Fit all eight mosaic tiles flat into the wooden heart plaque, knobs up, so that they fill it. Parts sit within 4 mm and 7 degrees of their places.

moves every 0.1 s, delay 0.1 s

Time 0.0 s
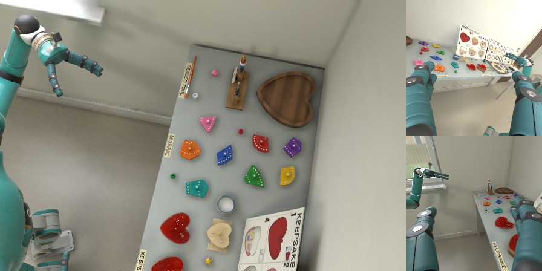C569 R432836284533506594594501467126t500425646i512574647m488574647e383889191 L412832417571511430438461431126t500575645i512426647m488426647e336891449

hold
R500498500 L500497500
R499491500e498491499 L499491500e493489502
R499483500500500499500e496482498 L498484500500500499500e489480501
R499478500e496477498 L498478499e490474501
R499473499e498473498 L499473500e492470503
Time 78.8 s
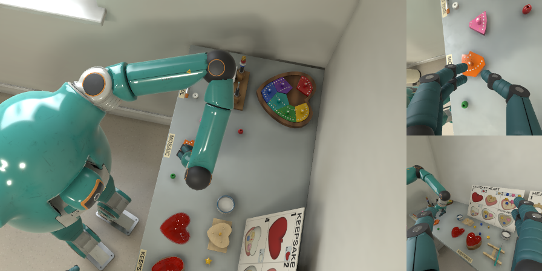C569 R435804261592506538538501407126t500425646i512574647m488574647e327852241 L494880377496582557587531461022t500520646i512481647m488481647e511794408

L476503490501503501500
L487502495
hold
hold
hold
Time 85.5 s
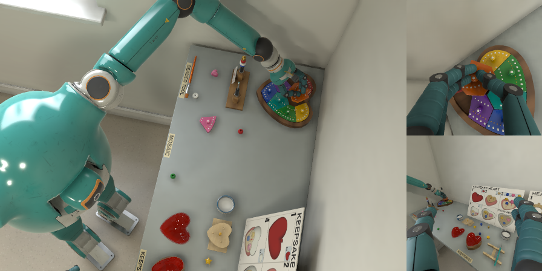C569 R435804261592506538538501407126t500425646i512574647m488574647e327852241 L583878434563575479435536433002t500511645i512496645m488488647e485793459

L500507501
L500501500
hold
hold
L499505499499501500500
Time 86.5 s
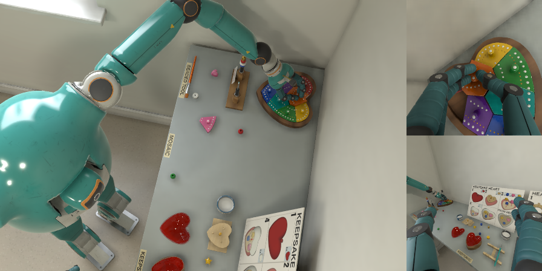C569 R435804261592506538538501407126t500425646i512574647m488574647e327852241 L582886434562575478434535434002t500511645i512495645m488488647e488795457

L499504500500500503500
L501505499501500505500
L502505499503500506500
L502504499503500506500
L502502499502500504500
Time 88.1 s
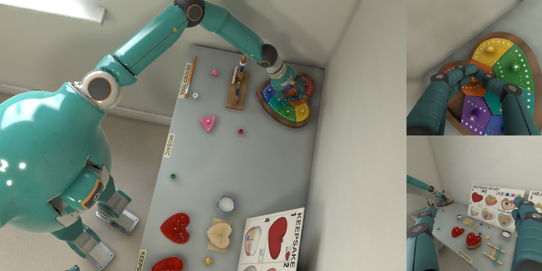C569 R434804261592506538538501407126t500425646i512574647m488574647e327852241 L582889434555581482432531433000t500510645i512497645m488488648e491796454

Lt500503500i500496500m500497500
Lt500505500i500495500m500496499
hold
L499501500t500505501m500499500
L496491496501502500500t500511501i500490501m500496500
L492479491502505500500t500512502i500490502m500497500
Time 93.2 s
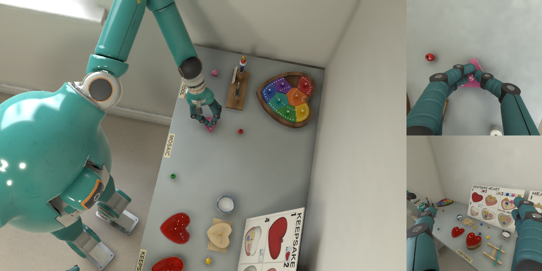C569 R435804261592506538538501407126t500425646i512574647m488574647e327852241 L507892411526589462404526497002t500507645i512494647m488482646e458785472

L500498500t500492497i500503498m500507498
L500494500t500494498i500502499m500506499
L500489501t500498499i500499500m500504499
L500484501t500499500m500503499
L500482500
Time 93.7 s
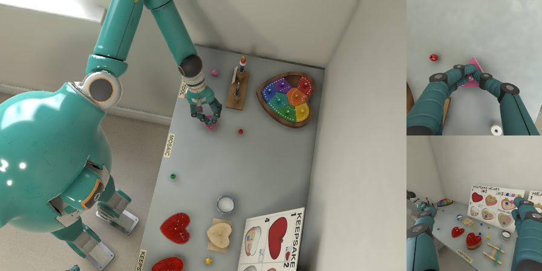C569 R435804261592506538538501407126t500425646i512574647m488574647e327852241 L507888411526589463404526497000t500505644i512494645m488482647e456784472

L500488499
hold
hold
L500500500
L500497500
L500483500
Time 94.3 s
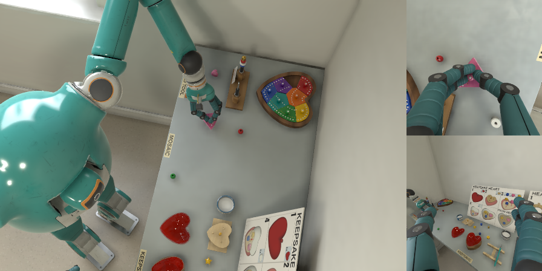C569 R435804261592506538538501407126t500425646i512574647m488574647e327852241 L507884411525589463404526497001t500506645i512494645m488482647e452783473

L503469499500499500500
L516464495500491500500
L532467490500482500500e509500498
L545478487500475501500i500501500e530504494
L553489485499471500500e545507489
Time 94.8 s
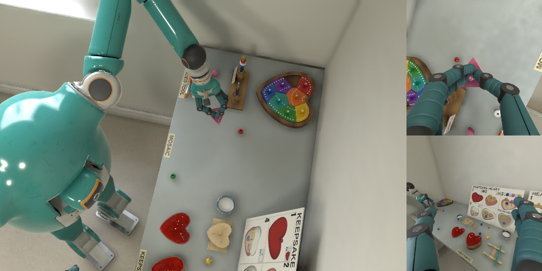C569 R434804261592506538538501407126t500425646i512574647m488574647e327852241 L514869409531589467405527484001t500506645i512494645m488482647e448781473

L557496484500469500500t500497499m500504499
L559498485500467500500t500496498i500502500m500505499
L560500490500465500500t500495497i500502499
L560501498500463499500t500495497i500503499m500506498
L555501512501461499500t500494497m500507497
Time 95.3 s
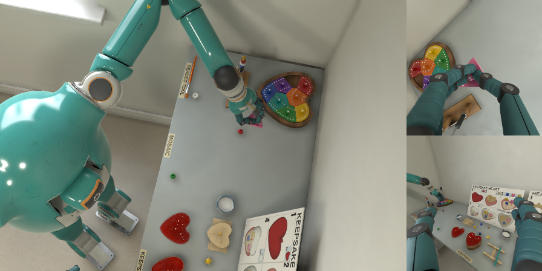C569 R435804261592506538538501407126t500425646i512574647m488574647e327852241 L546866403543590489430526433000t500505645i512495645m488482647e477787463

L547500526502461500500i500503499
L539499540503462499500
L532500550505463499500m500507498
L527501556507464499500
L524503558507466498500e516507483
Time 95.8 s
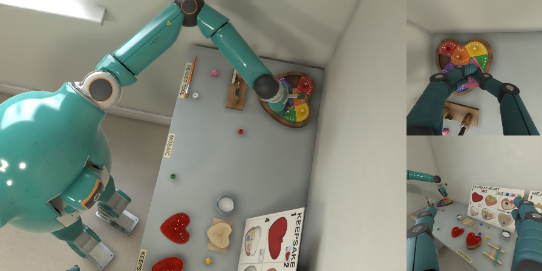C569 R435804261592506538538501407126t500425646i512574647m488574647e327852241 L571866420539589525493530405000t500505644i512496645m488482646e492794452

L522508557507468498500
L521513552506471497500
L514524538505479498500
L507533521504489499500
L503532509502496499500t500496498i500501499m500506498
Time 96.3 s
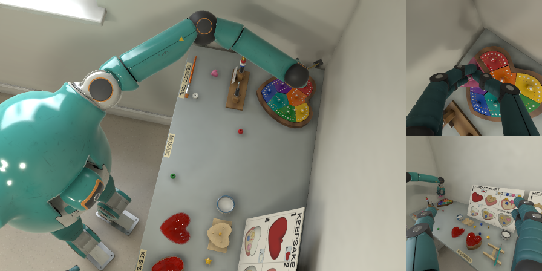C569 R435804261592506538538501407126t500425646i512574647m488574647e327852241 L581872448520583551544539419000t500505644i512496645m488482646e502801441

L501525503501499499500t500497499i500501500
L499515501i500500499m500505498
Lt500499500i500499501m500504499
Li500499500m500503499
hold
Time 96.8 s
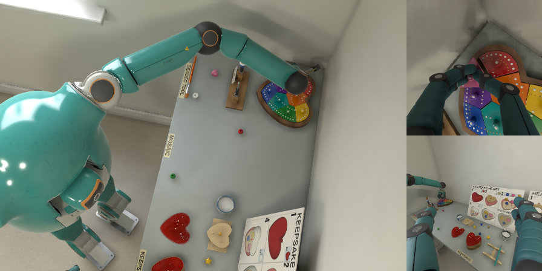C569 R435804261592506538538501407126t500425646i512574647m488574647e327852241 L582883450519582554548540422000t500506645i512495645m488482646e504807438

L501500500
L503502501499499500500
L505505500499499501500
L504507500499499501500
L502507500
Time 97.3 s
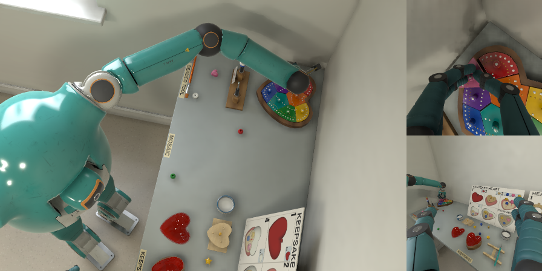C569 R435804261592506538538501407126t500425646i512574647m488574647e327852241 L583884451518583553548540422001t500506645i512494645m488482646e505808437

L501505499
L500503497
L500503498497500500500
L500504501494500499500
L500504504491500499500
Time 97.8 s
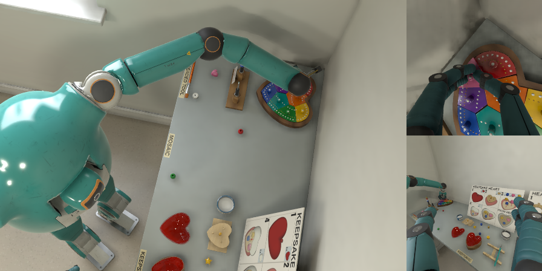C569 R435804261592506538538501407126t500425646i512574647m488574647e327852241 L583887450518584551548538421001t500506645i512494645m488482646e505810436

L500504504489500499500
L500502504492500499500
hold
hold
L501500500500499500500
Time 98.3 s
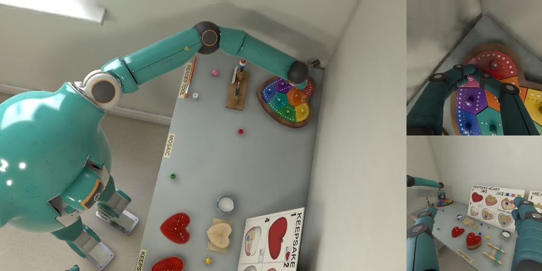C569 R435804261592506538538501407126t500425646i512574647m488574647e327852241 L583889451519590539549526417001t500506645i512494645m488482646e503809440

L501500500500497500500t500499500m500501500
Lt500501500m500499500
Lt500502500i500498500m500498500
L500501500t500504500i500496500m500497500
Lt500504500i500496500m500497500
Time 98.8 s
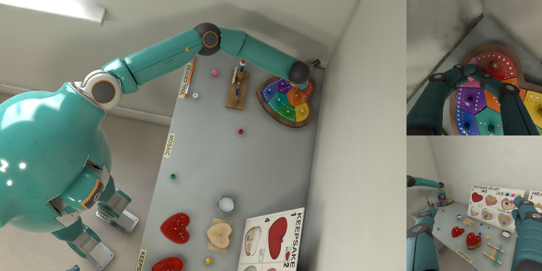C569 R435804261592506538538501407126t500425646i512574647m488574647e327852241 L583889451518590540551526418002t500507645i512494645m488481647e504809439

hold
Li500498500m500501500
L499492499500501500500t500515501i500490501m500495500
L499476498500502499500t500527500i500481501m500486500
L493463491502502498500t500530500i500474501m500478500
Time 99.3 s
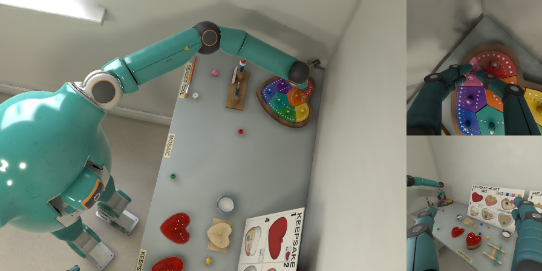C569 R435804261592506538538501407126t500425646i512574647m488574647e327852241 L583886451519590540550526418017t500516645i512486646m488477647e503809440

L483460477504501497500t500524500i500474501m500478500
L475462465506501496500t500513500i500482500m500487500
L471466458508500495500m500496500
L469471455509499495500m500501500
L468474453510499494500
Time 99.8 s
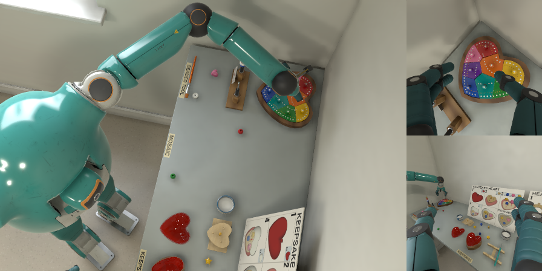C569 R435804261592506538538501408126t500425646i512574647m488574647e327852241 L572865434527583548551530420070t500544645i512458647m488455647e497797447

L470479455509500495500
L473483458508500496500e509497485
L476488465507499496500e510498483
L481491472505499497500
L488494483504500498500
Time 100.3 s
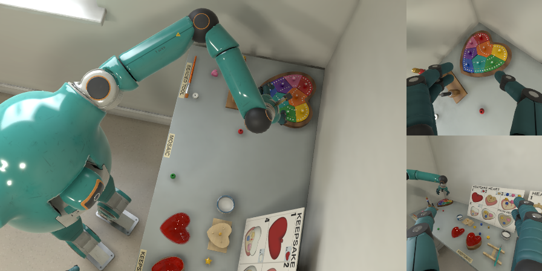C569 R435804261592506538538501407126t500425646i512574647m488574647e327852241 L558855412535572560555536425070t500544645i512457646m488457647e500795441

L495498493
hold
hold
hold
hold
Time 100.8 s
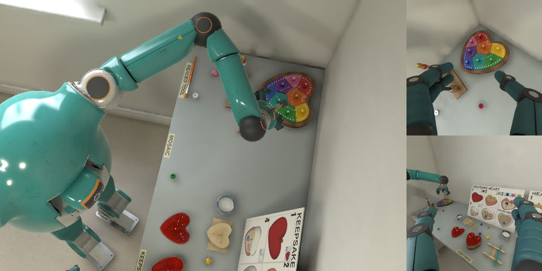C569 R435804261592506538538501407126t500425646i512574647m488574647e327852241 L556854409536570562555538425070t500544645i512457646m488457647e502795438

hold
hold
hold
hold
hold
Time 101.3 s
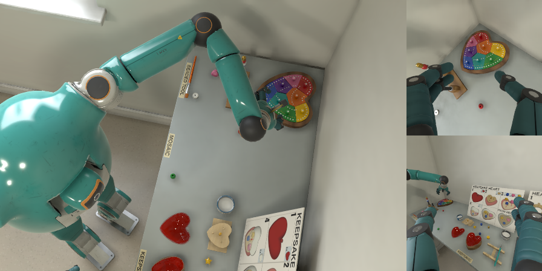C569 R435804261592506538538501407126t500425646i512574647m488574647e327852241 L556854409535570562555538425070t500544645i512457646m488457647e502795438

done
